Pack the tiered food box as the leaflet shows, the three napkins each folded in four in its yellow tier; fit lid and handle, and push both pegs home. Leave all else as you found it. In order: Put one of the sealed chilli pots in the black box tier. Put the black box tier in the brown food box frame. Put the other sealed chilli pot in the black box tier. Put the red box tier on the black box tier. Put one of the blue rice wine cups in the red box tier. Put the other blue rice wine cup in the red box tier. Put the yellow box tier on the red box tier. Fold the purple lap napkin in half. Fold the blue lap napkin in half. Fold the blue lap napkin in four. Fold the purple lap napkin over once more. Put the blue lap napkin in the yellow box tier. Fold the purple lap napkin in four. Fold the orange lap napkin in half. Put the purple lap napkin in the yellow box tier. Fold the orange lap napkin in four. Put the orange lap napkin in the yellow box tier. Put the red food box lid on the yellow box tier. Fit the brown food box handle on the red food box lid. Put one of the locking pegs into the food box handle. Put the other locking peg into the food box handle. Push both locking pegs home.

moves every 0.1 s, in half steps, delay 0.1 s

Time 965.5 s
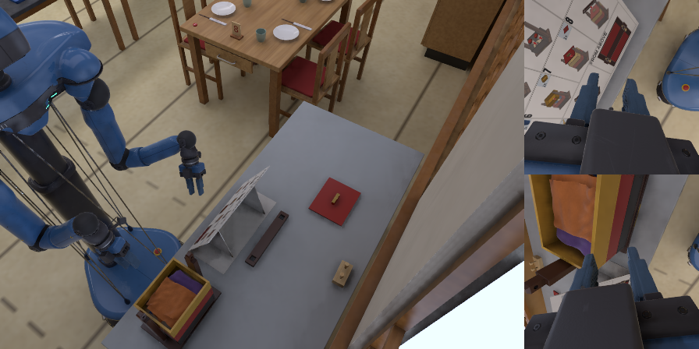C555 R390814370544587477413548512040e301811395 L435829454511584447407528524033e355811485

R498514534493472504500 L507502529504490502500
R498514534494470506503 L507502529503490501504
R497514535494470506500 L507502529504490500500
R497514535493472504504 L507502529504490500500
R498514534493472504500 L507502529503490501500
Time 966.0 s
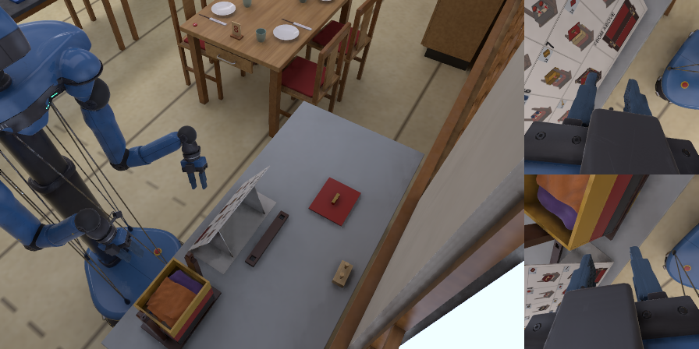C555 R389818380545588484411543484046e297811396 L437830462515586451405526516037e355811485

R497514535493470504503 L507502529503490501500
R497514535493470504500 L507502529503490501500
R497514535493470504503 L507502529503490501503
R498514534495470503500 L507502529503492501500
R498516534496472505503 L507502529504490500504
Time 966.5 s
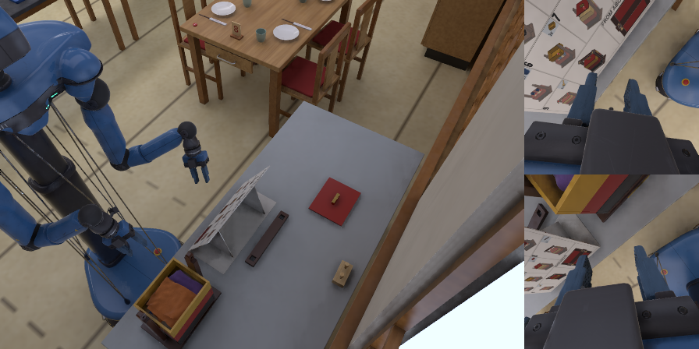C555 R389822391545589492419537454056e293811395 L440830471520587455403525507037e356811485

R496516534494472506500 L507502529506490501500
R496514534493470504504 L507502529504490502500
R497514535493470504500 L508502528503490501500
R497514535493472504503 L507502529503490501500
R497514535493472504500 L507502529503490501500
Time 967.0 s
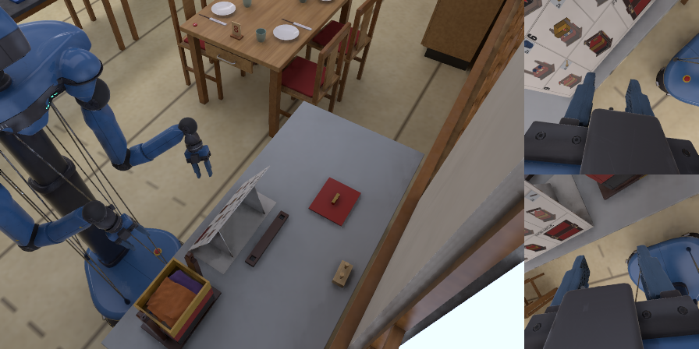C555 R388826399543590498432531433063e293811395 L442831478523588459403524499041e357811485

R496514534493470504500 L507502529504490500503
R496512531493474504500 L506502527504492500500
R497512528496476505504 L505502523503492501504
R497510521498480504500 L505502518
R496506517497486502500 L504500514503496501500
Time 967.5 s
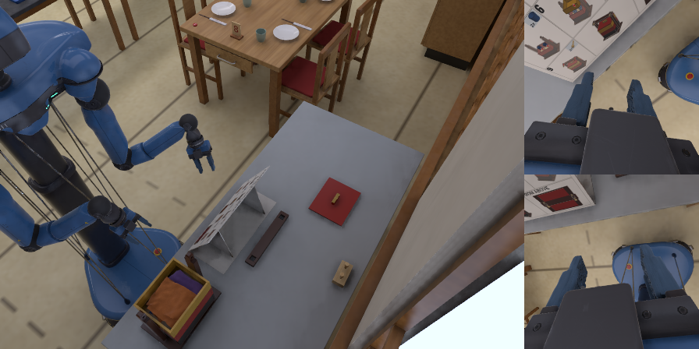C555 R387830409538592504453523415070e294811395 L444832486526590464403524491045e358811485

hold
R499500503500498500500 L498500501500498500500
hold
hold
R501496487497502499500
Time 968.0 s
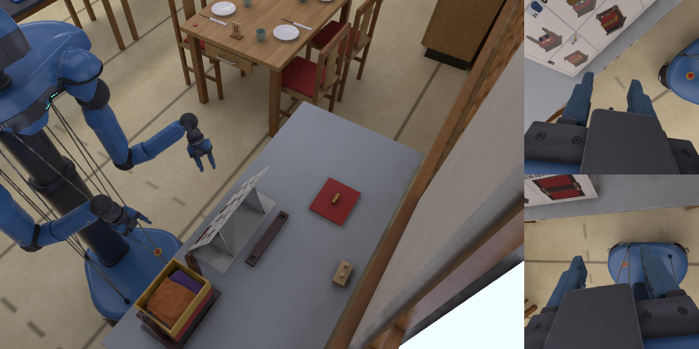C555 R387831411537593504457522413070e294811395 L444832487526590465404524489045e358811485

R504492473496502500500
R507488460493504500500
R508486450490506499500
R508484442490506499500
R508482438488506500500
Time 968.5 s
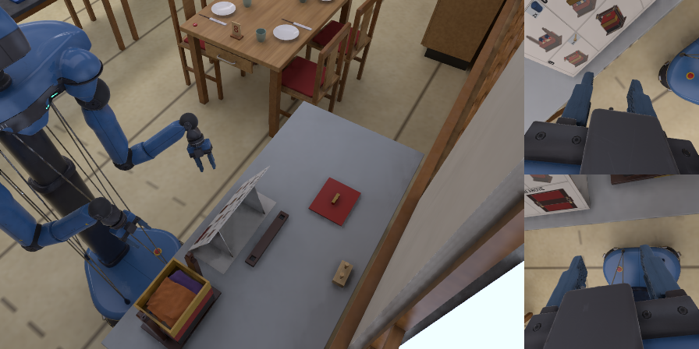C555 R388828401537593497453516413070e296811395 L444832487526590465404524489045e358811485

R508480435487506499500
R510480434487506499500
R510482434487506499500
R509482437488508500500
R512482438488506500500
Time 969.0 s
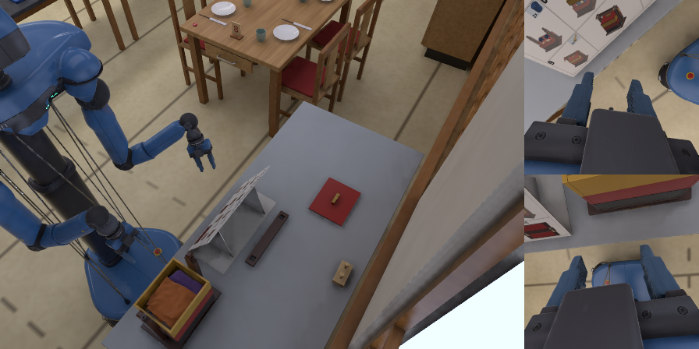C555 R391823383538591485449507414070e301811395 L444832487526590465404524489045e358811485

R517484437490504499500
R523490440494504502500
R527492442
R534496445501502502500
R539500449504500502500
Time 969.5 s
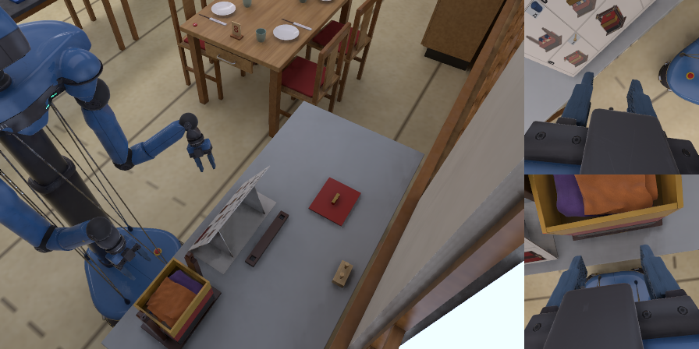C555 R396820367536591479446502416070e309811393 L444832487526590465404524489045e358811485

R541502452504498502500
R539502453504498502500
R540504455507500503500
R542508459509500506500
R542512466507500507500
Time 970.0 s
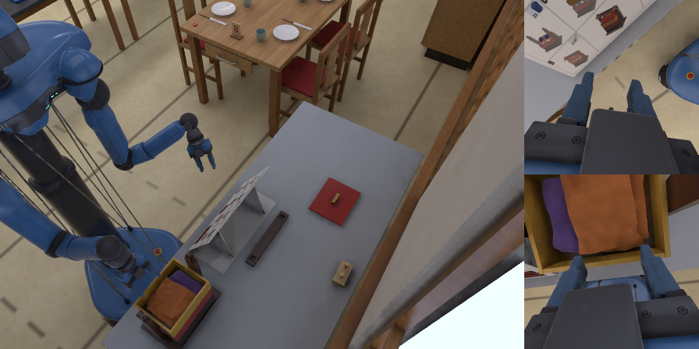C555 R407821354534593484447505416070e322808387 L444832487526590465404524489045e358811485

R539514472507498507500
R529512479507498507500
R521508484504500507500
R512504492
hold
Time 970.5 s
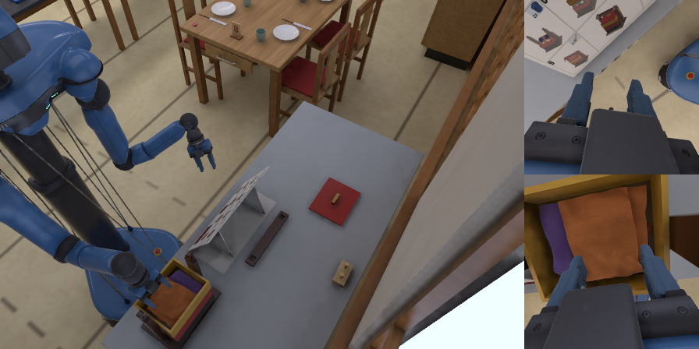C555 R416825346526596491447506416070e335802380 L444832487526590465404524489045e358811485

hold
hold
hold
R500502500
R500506500502500499500
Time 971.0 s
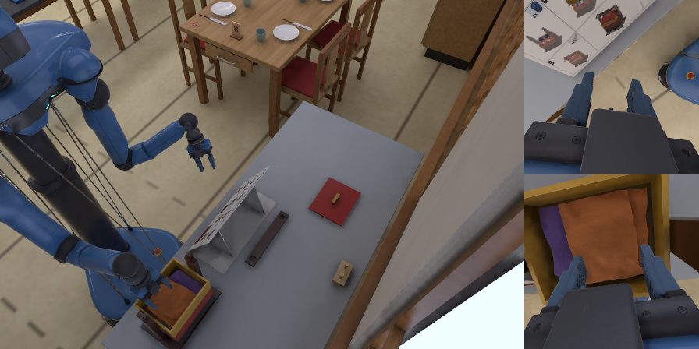C555 R416824346527596490447506416070e334802380 L444832487526590465404524489045e358811485

R499508498
R501510497
R502510499503500501500
R502510499
R501510497
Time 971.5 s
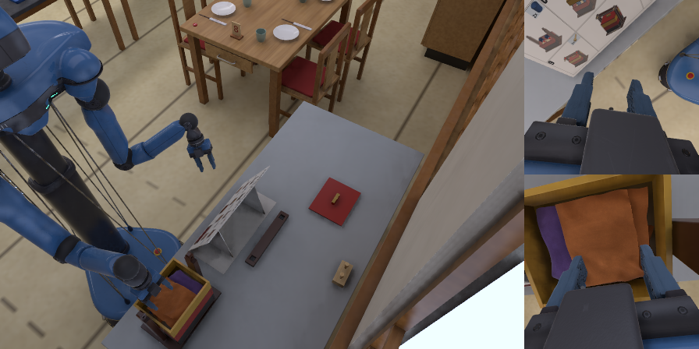C555 R417827346527596492447508416070e334803380 L444832487526590465404524489045e358811485

R499512498
R500510500503500501500
R502510499
R501510497
R502510499500498500500
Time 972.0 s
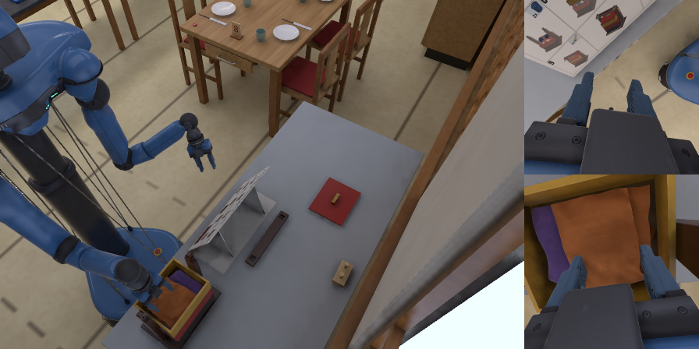C555 R417830345526596494447509416070e333803380 L444832487526590465404524489045e358811485

R502510499503498501500
R502510499
R502510499
R500510500
R499510498502500499500
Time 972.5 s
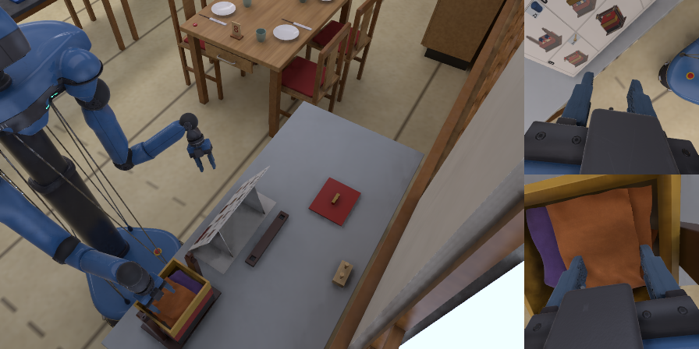C555 R417833345526596495447510416070e333803379 L444832487526590465404524489045e358811485

R499510498
R500510500
R500508500
R500508500
R500508500
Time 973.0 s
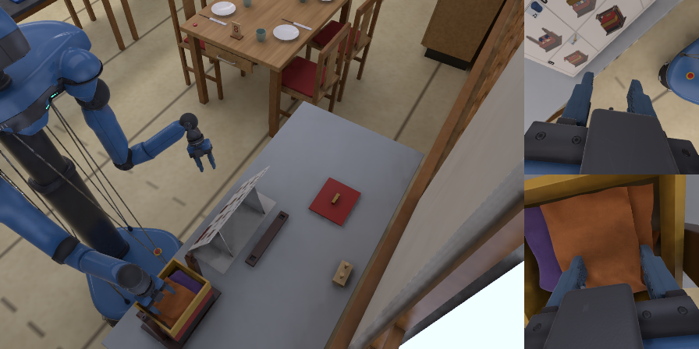C555 R417836345527596496447511416070e333803380 L444832487526590465404524489045e358811485

R500508500
R500508500
R498508501
R497506502
R495502503
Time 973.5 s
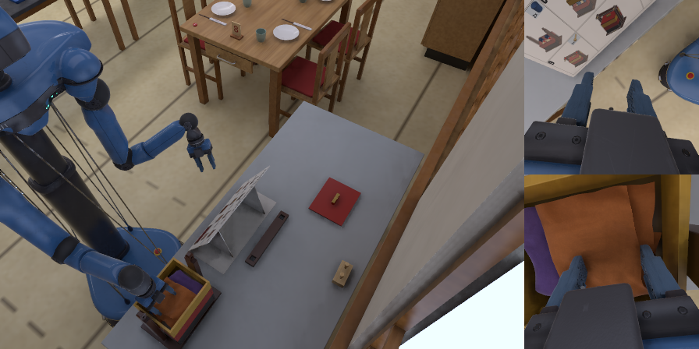C555 R417838345526596496447511416070e332803380 L444832487526590465404524489045e358811485

R493500504
R492500505
R492500505
R493498504
R493498504500500500503
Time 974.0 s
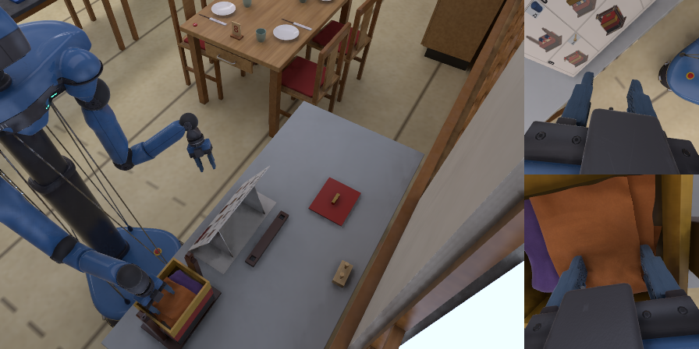C555 R415839346527596496447511416070e330804381 L444832487526590465404524489045e358811485

R493500504
R495500503
R497500502501500502497
hold
R500500500500500500500
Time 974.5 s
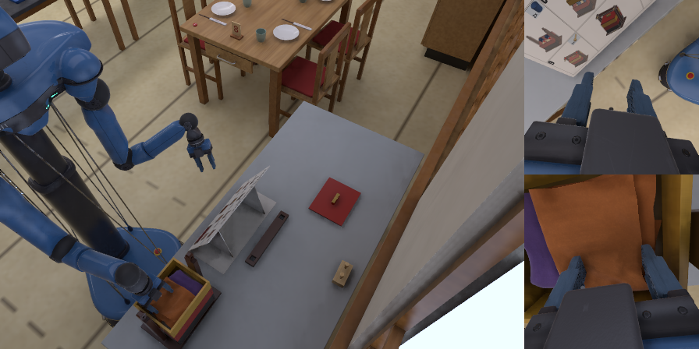C555 R414839347526596496447511416073e329805381 L444832487526590465404524489045e358811485

R500500500500500500496
R498500501500500500509
hold
hold
R500498500
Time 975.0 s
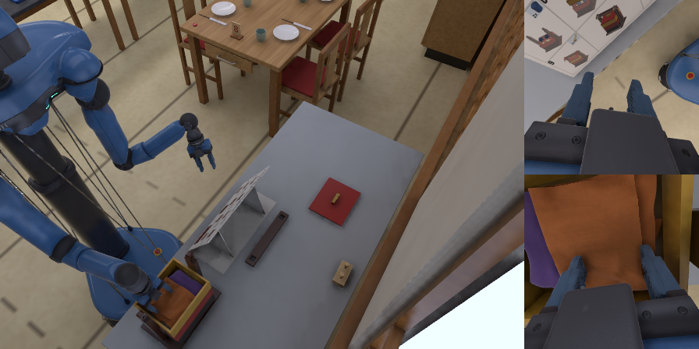C555 R414839347526596496447511416072e329805381 L444832487526590465404524489045e358811485

hold
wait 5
R500496500
R500494500498500501500
R500490500
R500488500
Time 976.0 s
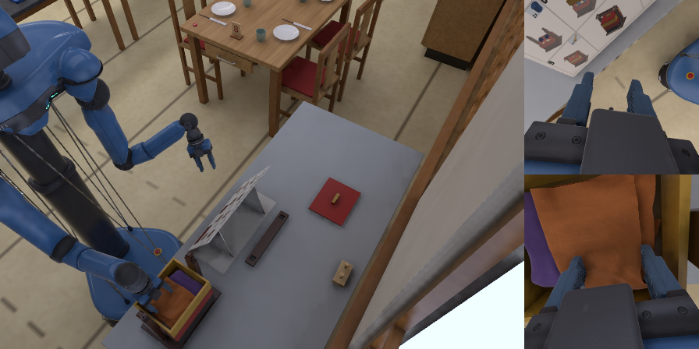C555 R414838347526597495447510416072e330805381 L444832487526590465404524489045e358811485

R500488500498500501500
R500490500
R502490499498500501500
R505492497
R507494496
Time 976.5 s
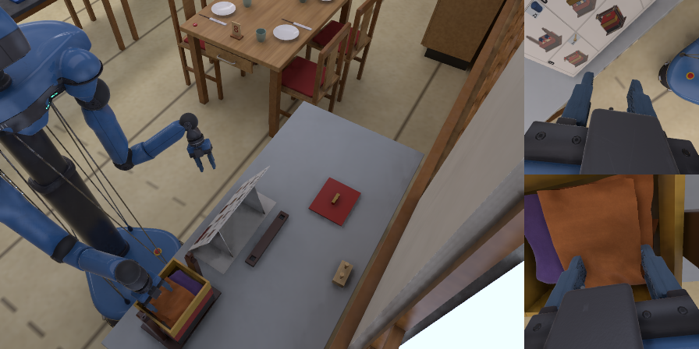C555 R415835347525597494447508415072e331804381 L444832487526590465404524489045e358811485

R507498493
R509500492501500502500
R508500495
R508498495
R508498495
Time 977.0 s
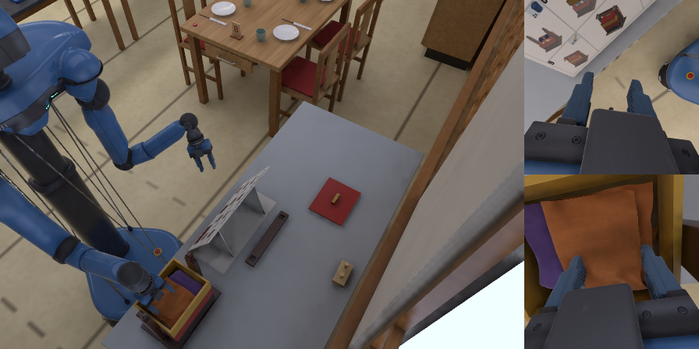C555 R417835345524597495447508416072e333803380 L444832487526590465404524489045e358811485

R508502495
R505508497501500502500
R502510499
R500508500
R500510500
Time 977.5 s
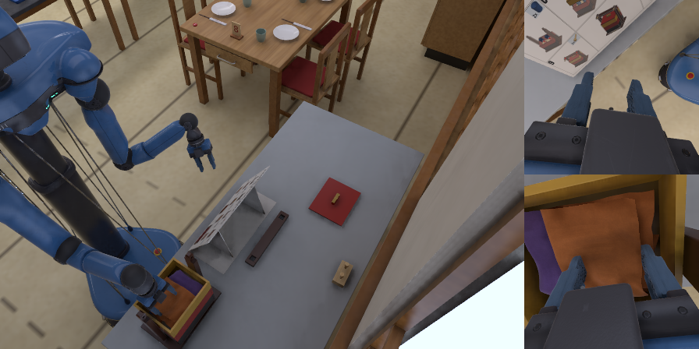C555 R418836344523597495447508416072e335802379 L444832487526590465404524489045e358811485

R500510500
R500510500
R498510501498500501500
R498510501
R497508502
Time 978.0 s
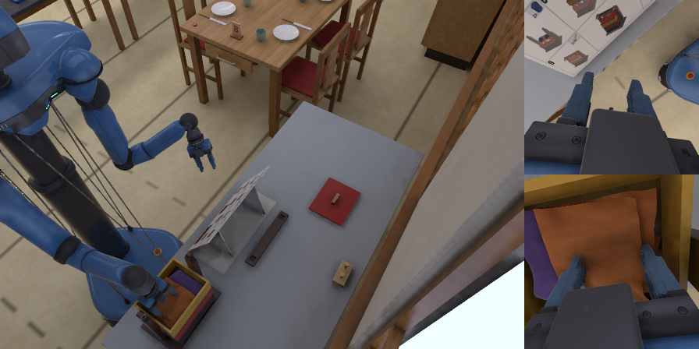C555 R418839344523597494447507415072e334802379 L444832487526590465404524489045e358811485

R494506502
R495502503
R493500504
R492500505
R493500504
